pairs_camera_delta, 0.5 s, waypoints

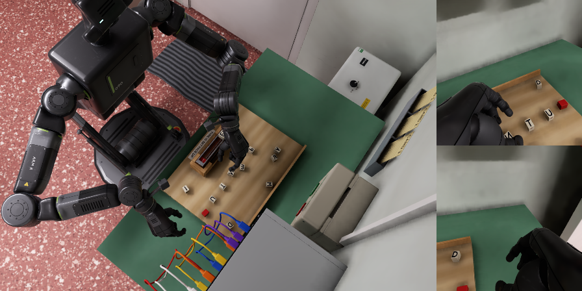R -121 251 1300, 48 17 86, 30 89 -34, 19, tips 15 23 124, 15 71 125, 6 43 74, -10 40 66, -22 39 60. L 28 61 1377, -34 62 70, -74 -64 21, 20, tips 15 -22 125, 16 -71 126, 7 -44 74, -10 -40 65, -21 -40 59. Base. Camera 2246, 3 -36 -93

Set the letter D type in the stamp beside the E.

R: position x=+0 y=+0 z=+0 rotation rx=+0.0 ry=+0.0 rz=+0.0 grip=+1 thumb thumb_x=+0 thumb_y=-1 thumb_z=+0 index index_x=+0 index_y=+0 index_z=+0 ring ring_x=+0 ring_y=+0 ring_z=+0 little little_x=+0 little_y=+0 little_z=+0 | L: position x=+10 y=+183 z=-4 rotation rx=+2.2 ry=+6.3 rz=+6.3 grip=-1 thumb thumb_x=+0 thumb_y=+0 thumb_z=+0 index index_x=+0 index_y=+0 index_z=+0 middle middle_x=+0 middle_y=+0 middle_z=+0 ring ring_x=+0 ring_y=+0 ring_z=+1 little little_x=+0 little_y=+1 little_z=+1 | base forward=+0 left=+0 turn_left=+0.0
